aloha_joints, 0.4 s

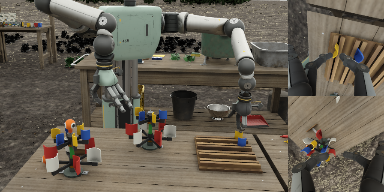R joints 120 41 -126 97 -73 20 108, 553 -289 1134, -1 0 -100, 82 57 -1, 34, tips 0 -27 129, 23 102 129, 0 25 131, -23 101 131. L joints 91 42 -124 75 -64 10 -76, 554 377 929, -10 3 -99, 93 -35 -10, 17, tips 0 18 145, 23 -103 129, 0 -16 146, -23 -103 129. Torso joints 876. Base. Camera 1661 -599 1550, -87 37 -31, 39 92 1
[1.595, 0.737, -2.156, 1.316, -1.117, 0.179, -1.331, 0.13, 0.000, 0.018, 0.145, 0.023, -0.103, 0.129, 0.000, -0.016, 0.146, -0.023, -0.103, 0.129, 2.091, 0.722, -2.197, 1.698, -1.268, 0.349, 1.876, 0.27, 0.000, -0.027, 0.129, 0.023, 0.102, 0.129, 0.000, 0.025, 0.131, -0.023, 0.101, 0.131, 0.876, 0.000, 0.000, 0.000]

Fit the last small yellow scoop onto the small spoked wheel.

[1.547, 0.719, -2.158, 1.279, -1.079, 0.164, -1.328, 0.07, 0.000, 0.014, 0.145, 0.023, -0.103, 0.129, 0.000, -0.012, 0.146, -0.023, -0.102, 0.129, 2.091, 0.723, -2.197, 1.699, -1.268, 0.348, 1.877, 0.27, 0.000, -0.027, 0.129, 0.023, 0.102, 0.130, 0.000, 0.026, 0.130, -0.023, 0.103, 0.129, 0.876, 0.000, 0.000, 0.000]
